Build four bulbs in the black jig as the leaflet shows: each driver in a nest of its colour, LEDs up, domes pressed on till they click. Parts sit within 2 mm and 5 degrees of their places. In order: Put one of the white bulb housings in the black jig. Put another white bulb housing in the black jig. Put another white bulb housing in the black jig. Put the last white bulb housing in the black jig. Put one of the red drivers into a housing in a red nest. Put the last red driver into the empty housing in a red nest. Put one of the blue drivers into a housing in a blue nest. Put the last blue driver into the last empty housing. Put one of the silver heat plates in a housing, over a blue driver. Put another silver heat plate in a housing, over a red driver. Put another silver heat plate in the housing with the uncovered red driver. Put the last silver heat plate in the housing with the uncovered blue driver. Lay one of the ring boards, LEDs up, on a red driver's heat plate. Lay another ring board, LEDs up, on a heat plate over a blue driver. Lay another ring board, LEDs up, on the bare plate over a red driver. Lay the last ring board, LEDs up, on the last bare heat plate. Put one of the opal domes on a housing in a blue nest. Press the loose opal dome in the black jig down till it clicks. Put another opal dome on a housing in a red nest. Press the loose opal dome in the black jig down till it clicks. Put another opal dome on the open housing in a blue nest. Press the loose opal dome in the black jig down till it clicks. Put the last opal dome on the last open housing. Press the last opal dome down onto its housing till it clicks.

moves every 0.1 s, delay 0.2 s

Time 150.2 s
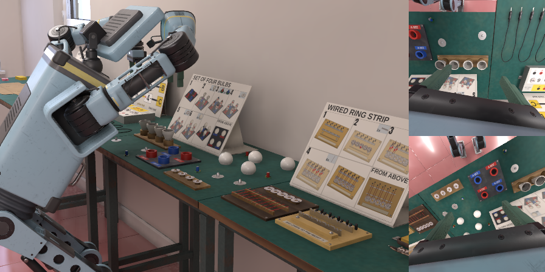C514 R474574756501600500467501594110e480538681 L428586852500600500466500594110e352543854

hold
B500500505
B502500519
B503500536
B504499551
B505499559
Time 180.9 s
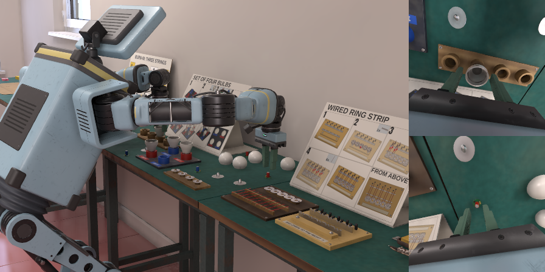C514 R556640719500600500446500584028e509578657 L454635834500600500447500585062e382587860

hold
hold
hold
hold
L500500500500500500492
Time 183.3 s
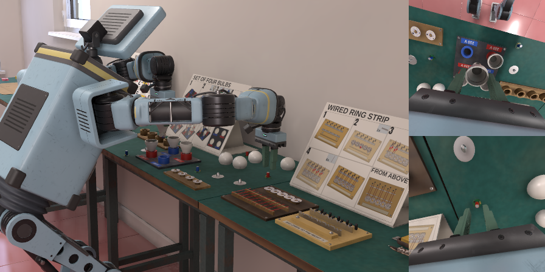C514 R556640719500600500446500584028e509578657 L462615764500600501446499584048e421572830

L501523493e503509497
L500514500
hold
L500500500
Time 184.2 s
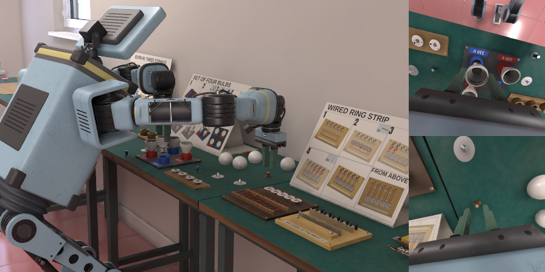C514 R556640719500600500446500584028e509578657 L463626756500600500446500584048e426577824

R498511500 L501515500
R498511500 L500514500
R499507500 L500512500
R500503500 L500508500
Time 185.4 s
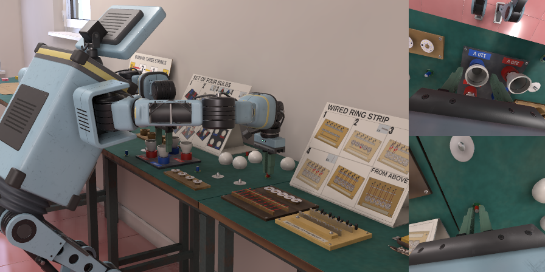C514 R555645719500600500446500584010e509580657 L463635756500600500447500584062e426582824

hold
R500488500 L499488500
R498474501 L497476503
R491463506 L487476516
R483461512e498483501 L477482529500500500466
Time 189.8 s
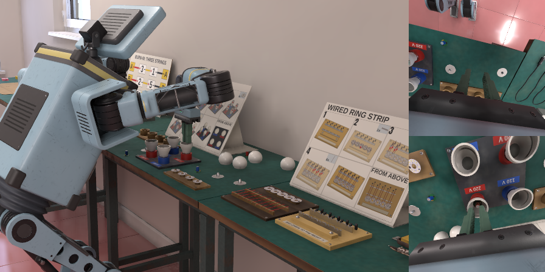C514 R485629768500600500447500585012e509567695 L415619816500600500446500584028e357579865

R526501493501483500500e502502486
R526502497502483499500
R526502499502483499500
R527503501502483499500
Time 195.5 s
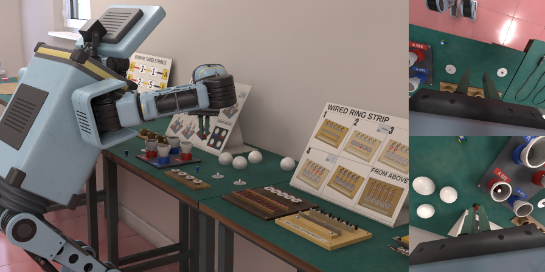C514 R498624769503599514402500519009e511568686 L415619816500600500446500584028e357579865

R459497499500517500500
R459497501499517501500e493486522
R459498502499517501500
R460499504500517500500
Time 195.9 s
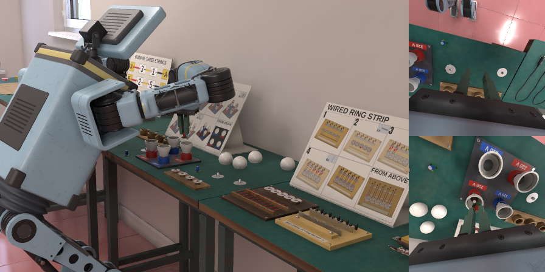C514 R480622768507599513410500544009e509564692 L415619816500600500446500584028e357580865

R461500507500518500500
R463501511500518501500
R466503513500517501500
R477506513500517500500
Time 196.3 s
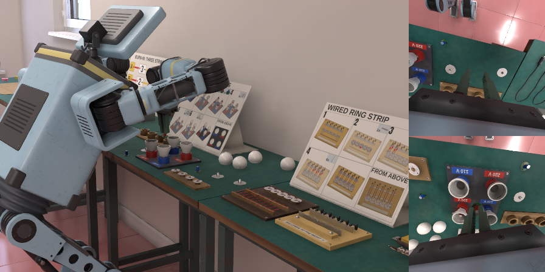C514 R462622770510599510425501566009e504558705 L415619816500600500446500584028e357580865

R487508510500516500500e490498519
R495506505500510501500e494498509
R499502502
hold
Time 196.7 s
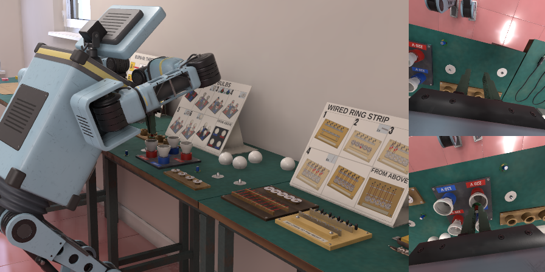C514 R451624776512599507444500583009e498556717 L415619816500600500446500584028e357580865

hold
R500506500
R500513500
R500518500
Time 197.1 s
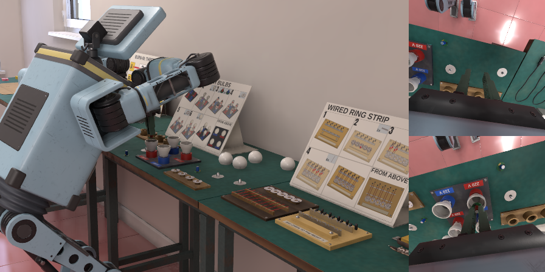C514 R451625776511599507447500585009e498556718 L415619816500600500446500584028e357580865

R500520500
R500515499
R500506500500500500510
R500501500500500500503
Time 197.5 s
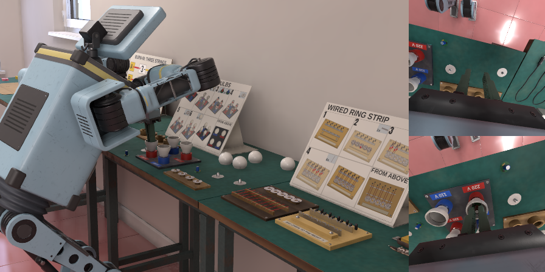C514 R451633776511599507446500584009e498560720 L415619816500600500446500584028e357580865

hold
hold
hold
hold
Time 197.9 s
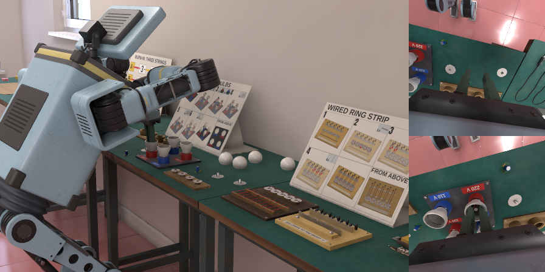C514 R451633776511599508446500584012e499561720 L415619816500600500446500584028e357580865

hold
R501490499
R503479497 L501500499
R514479487 L503498492
R525485476499500501516e515493464 L505499483
R533493470499500502500e518500456 L510509472
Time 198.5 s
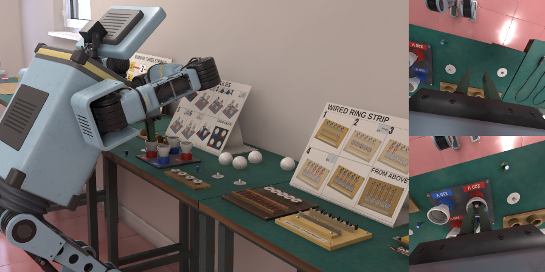C514 R451629776511599507447500584012e499559718 L415619816500600500446500584028e357580865

R534501468498500503500e518505452 L513520465
R534505468 L513526463
R534505469498500502500 L512528463
R534506468498500502500 L512528465
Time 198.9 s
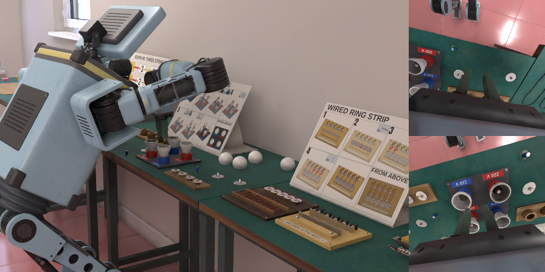C514 R464625764508599506446500584028e506559700 L419623805500600500446500584028e370580863

R534508468499500502500 L511527468
R534509469499500502500e502512453 L507524478
R533510470498500502500e499510457 L504519488
R530514472498500501500e497511464 L501511496
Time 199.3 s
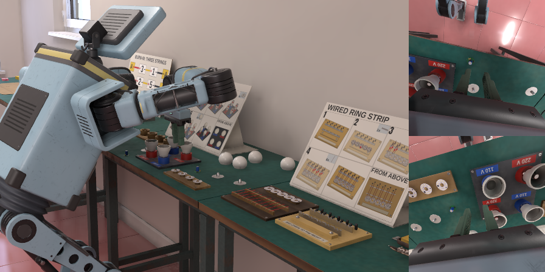C514 R479628749505600504446499584028e510565678 L424635789500600500446500584028e388587857

R527520475498500501500
R517521484498500502500 L500500500
R507519494499501502500
R501512499499501501500
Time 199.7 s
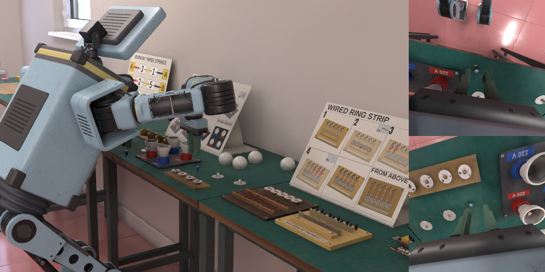C514 R493635737502600501446500584028e509570661 L425640786500600500446500584028e392591856

hold
hold
hold
L500507500
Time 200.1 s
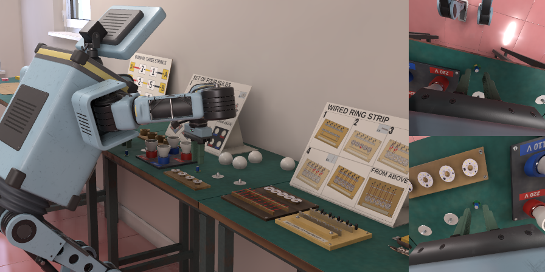C514 R495640735500600500447500585028e509573660 L425640786500600500447500584028e392591856

L500513499
L500511499
L500507500
L501504500
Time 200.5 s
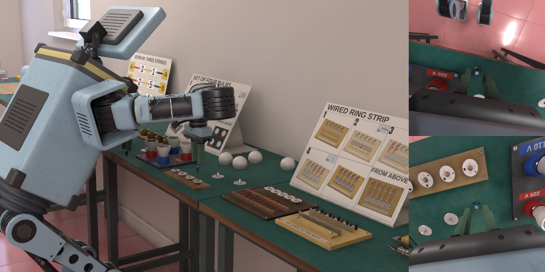C514 R495640735500600500447500585028e509573660 L425644786500600500447500585028e392593855

L500502500
L500501500
hold
L500500500500500500472
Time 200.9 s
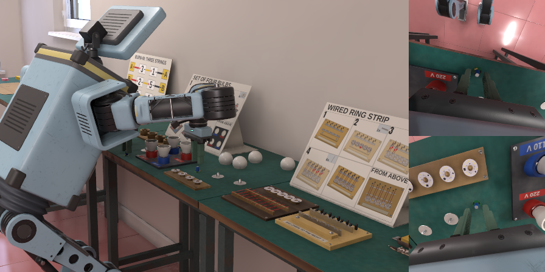C514 R495640735500600500447500585028e509573660 L425645786500600500447500585028e391594855

hold
hold
hold
hold
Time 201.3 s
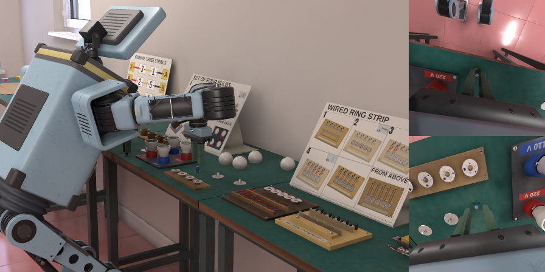C514 R495640735500600500447500585028e509573660 L425645786500600500447500585010e391594855

hold
L500487500e502488499
L503472500
L514463501
L526462502
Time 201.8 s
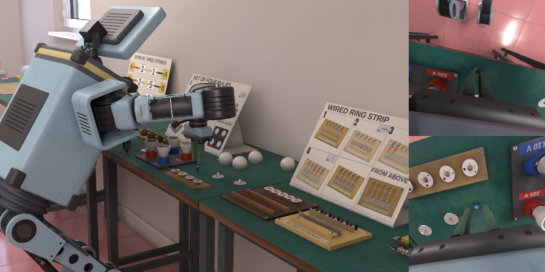C514 R495640735500600500447500585028e509573660 L425641786500600500447500585009e392592855

L539469502
L548478503
L552485503
L553489504
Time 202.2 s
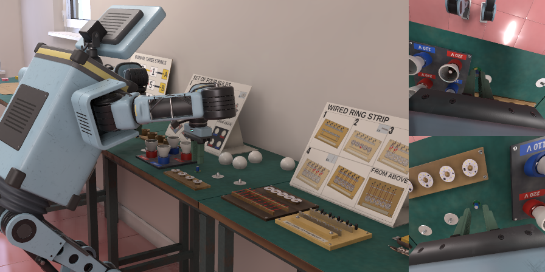C514 R495640735500600500447500585028e509573660 L439627787499600500446500584009e397583853

L553493504e524493481
L549497503e522495481
L536504502e516499485
L521510502
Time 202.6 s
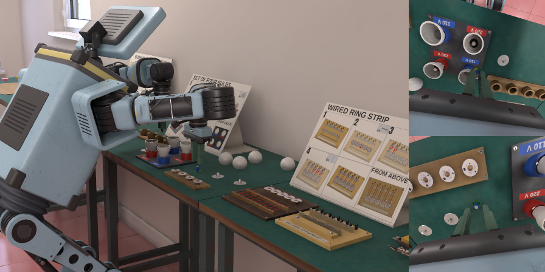C514 R495640735500600500447500585028e509573660 L462622788499600500446500584009e408579845

L510509501
hold
hold
hold
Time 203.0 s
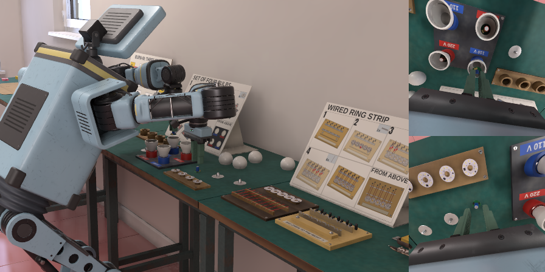C514 R495640735500600500447500585028e509573660 L470625789500600500446500584009e413580840

R501506500 L500507501
R501512499 L500515501
R501511499 L500520500
R500506500 L500521500
R500504500 L500515500
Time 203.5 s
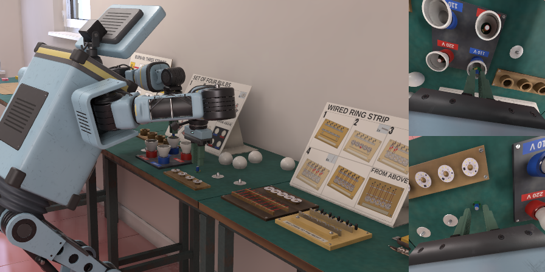C514 R495643735500600500447500585028e510574660 L470628789500600500446500584009e413582840

R500503500 L500506500
hold
hold
R500500500500500500472 L500500500500500500510
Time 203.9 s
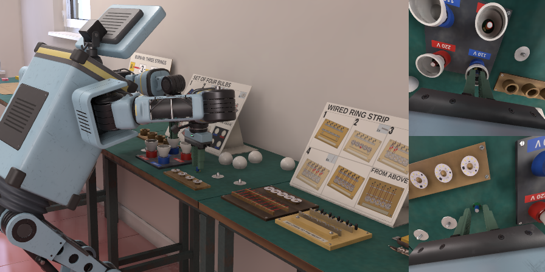C514 R495645735500600500447500585028e510575660 L470635789500600500447500584009e413585840

L500500500500500500503
hold
hold
L500500500500500500496
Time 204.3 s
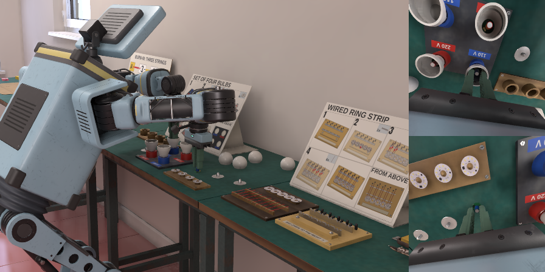C514 R495645735500600500447500585009e510575660 L470635789500600500447500584015e413586840

hold
hold
hold
hold
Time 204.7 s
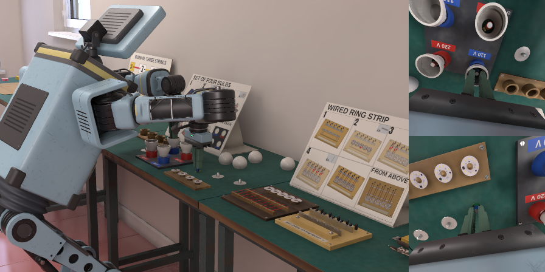C514 R495645735500600500447500585009e510575660 L470635789500600500447500584011e413586840

hold
R497490502 L500487500
R492480505 L497476502
R483475512 L482481510
R474474518 L466493519500500500517e472496525
R469475522e501481529 L458505525e462502530
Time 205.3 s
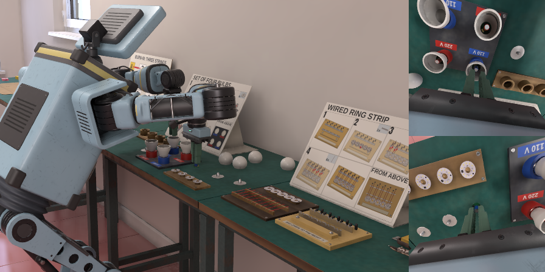C514 R492639736500600500447500585009e510573661 L469628790500600500447500585011e413583841

R468476522e499479533 L457514525e461509527
R468477522e498481534 L460521523e460512524
R468480521e496483535 L465525520
R468483522 L477523513
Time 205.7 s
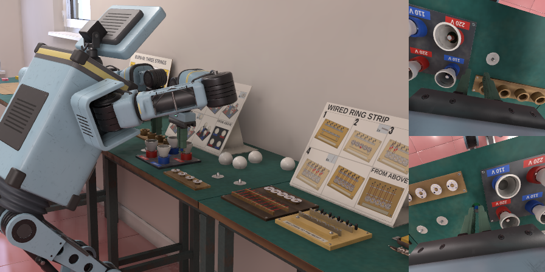C514 R479628746500600500447500585009e510565674 L451632800501600500447500585028e398584852

R469488521 L489521506
R479499514 L497513502
R490510507
R497510502
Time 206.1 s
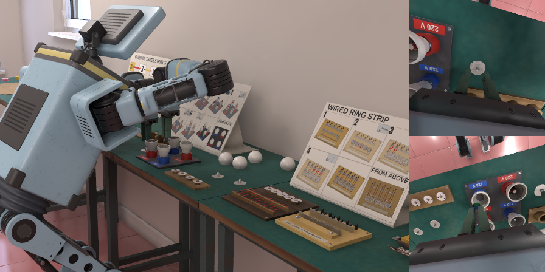C514 R465621755500600500447500585009e508559690 L442641805500600500447500585028e386590858

L500500500
hold
hold
R500507500
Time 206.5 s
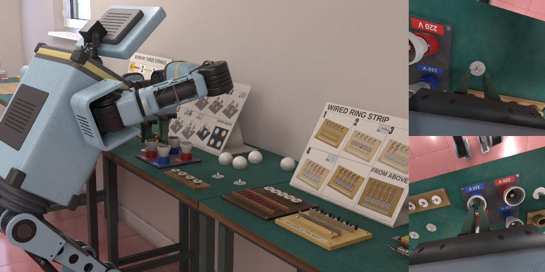C514 R464624756500600500447500585009e508560693 L442642805500600500447500585028e386590858

R500514500 L500502500
R500519500 L500512500
R501521500 L500520501
R500515500e501505502 L500516501
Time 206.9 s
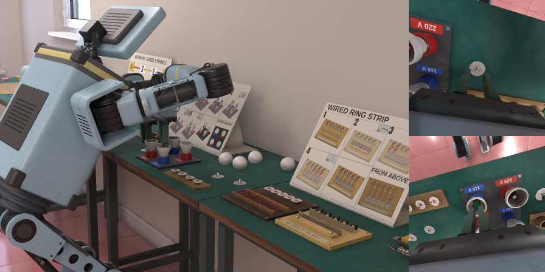C514 R464629756500600500447500585009e508561694 L442643805500600500447500585028e386590858

R500506500 L500508500
L500503500
R500500500
hold
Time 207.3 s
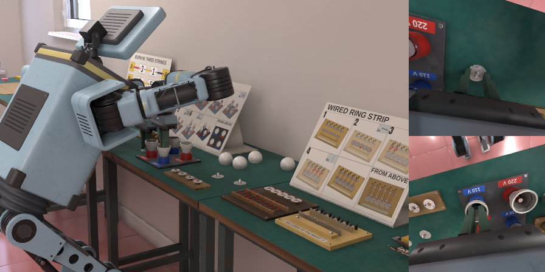C514 R464634756500600500447500585009e509564695 L442648805500600500447500585028e386594858

R500500500500500500510 L500499500500500500472
R500500500500500500503
hold
hold
